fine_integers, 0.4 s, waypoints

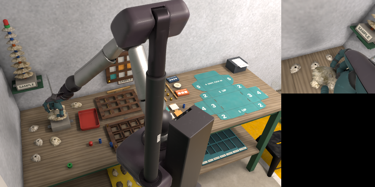R 535 256 254, -9 23 -97, 93 36 0, 29, tips 17 18 107, 16 78 108, 6 45 63, -10 43 56, -22 42 51. Base. Camera -425 540 1152, 57 -52 -64, -67 -74 1
53507,25552,25368,-16553,-24173,-2063,2865,1677,1769,10740,1582,7806,10803,629,4463,6291,-1039,4259,5644,-2179,4176,5123,0,0,0

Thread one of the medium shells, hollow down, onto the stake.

60068,24157,33752,-20247,-21328,-2664,1428,1658,2911,10427,1795,6563,10448,627,4483,6340,-966,4211,5682,-2139,4174,5116,1,0,0
